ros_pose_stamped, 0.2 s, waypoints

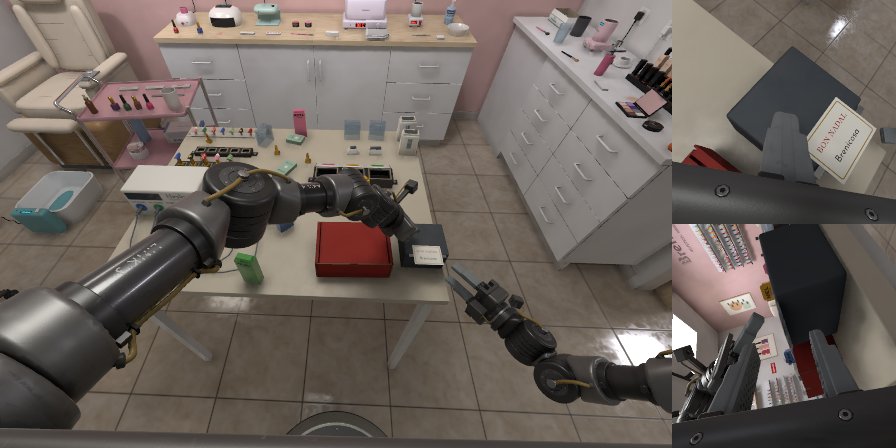R 504 -296 78, 82 56 -7, -9 0 -100, 46. L 620 -198 120, 30 -60 -74, -89 -45 0, 0. Base. Camera 126 1 742, 63 1 -78, 2 -100 0
right_pose: {position: {x: 0.5035, y: -0.2965, z: 0.0782}, orientation: {x: -0.639, y: 0.357, z: -0.304, w: 0.610}}
right_gripper: {position: 0.0455}
left_pose: {position: {x: 0.6198, y: -0.1980, z: 0.1201}, orientation: {x: 0.795, y: -0.489, z: 0.306, w: 0.188}}
left_gripper: {position: 0.0000}
base: {forward: 0.0000, left: 0.0000, turn_left: 0.000}

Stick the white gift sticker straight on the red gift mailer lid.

right_pose: {position: {x: 0.5299, y: -0.2787, z: 0.0759}, orientation: {x: -0.639, y: 0.358, z: -0.304, w: 0.610}}
right_gripper: {position: 0.0347}
left_pose: {position: {x: 0.6201, y: -0.1984, z: 0.0922}, orientation: {x: 0.795, y: -0.492, z: 0.303, w: 0.186}}
left_gripper: {position: 0.0003}
